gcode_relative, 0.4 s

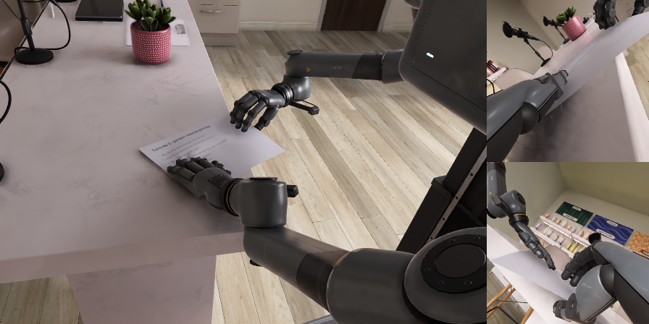R 235 -415 926, 69 33 -65, 58 28 76, 33, tips 17 22 124, 26 71 125, 6 71 125, -15 72 121. L 386 -238 878, 12 -31 -94, -30 89 -33, 27, tips 57 -103 74, 33 -141 97, 6 -152 102, -22 -143 98. Camera 554 279 1419, -33 -72 -62, -93 35 9

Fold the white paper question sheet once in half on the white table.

T1 G91 G1 X0.9 Y0.1 Z0.1 A0.0 B0.0 C0.0 S32.8
T2 G91 G1 X-1.6 Y-0.7 Z0.2 A0.0 B0.0 C0.0 S24.4
T2 M100 (index) 0.2 -1.0 -1.6
T2 M100 (middle) 0.0 -1.0 -0.3
T2 M100 (ring) -0.1 -1.1 -1.1
